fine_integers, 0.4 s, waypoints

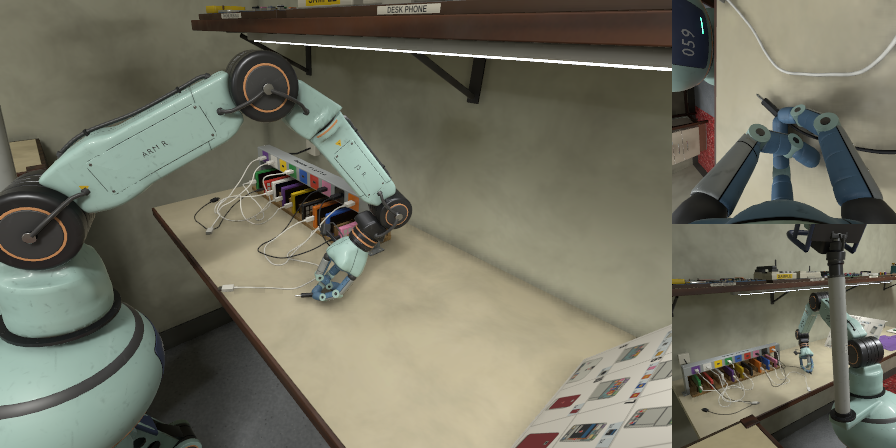R 393 -101 10, -56 26 -79, 72 -32 -62, 11, tips 0 29 103, 5 -2 142, -5 -2 142. Base. Camera 7 -655 536, 55 70 -46, 79 -62 1
39312,-10131,964,-21329,-13744,4713,1086,0,2886,10259,530,-215,14242,-522,-229,14248,0,0,0

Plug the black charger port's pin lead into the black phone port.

39299,-9987,1679,-21512,-13596,4575,1764,0,2958,10252,-998,-549,13265,978,-487,13376,13,-23,-5
